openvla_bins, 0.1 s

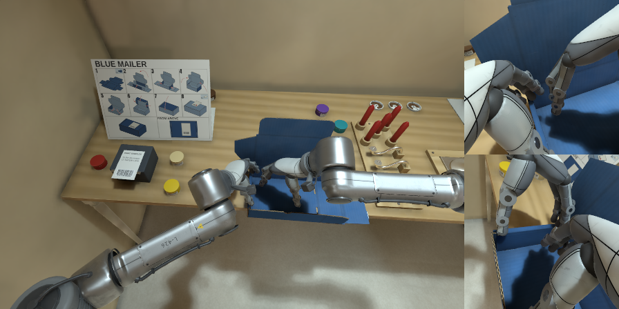R 141 114 719, -1 76 65, -69 -47 55, 104, tips 9 -10 133, 25 112 135, 7 112 135, -11 114 131. L 65 95 733, 45 55 70, -10 82 -57, 92, tips 10 3 134, 25 -105 135, 7 -106 135, -12 -106 132. Base. Camera 743, -1 -59 -81

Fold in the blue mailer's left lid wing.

130 125 130 133 116 118 255 128 128 128 128 128 128 128 128 128 128 128 128 128 128 127 128 122 131 222 128 128 128 128 128 128 128 128 128 128 128 128 128 128 128
